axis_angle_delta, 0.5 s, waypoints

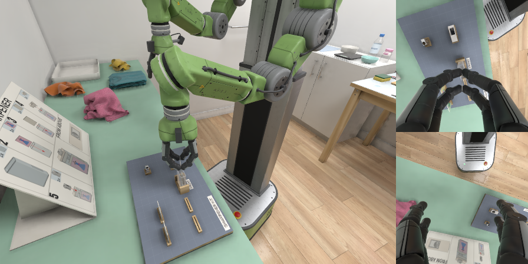R 353 -162 243, 0 0 -100, 0 100 0, 126, tips 18 -74 147, 18 74 147, -18 74 147, -18 -74 147. L 508 105 126, -1 0 -100, -81 59 1, 0, tips 18 6 146, 18 -6 146, -18 -5 146, -18 7 146. Base. Camera 746 422 512, -56 -58 -59, -73 69 1

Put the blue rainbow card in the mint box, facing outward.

left position: 0.2 -0.1 -1.1; rotation: -0.05 -0.03 1.00 5.8; thumb: 0.0 -0.7 -0.4; index: 0.0 1.1 -0.5; middle: 0.0 1.3 -0.7; ring: 0.0 -1.2 -0.6
base: 0.0 0.0 0.0
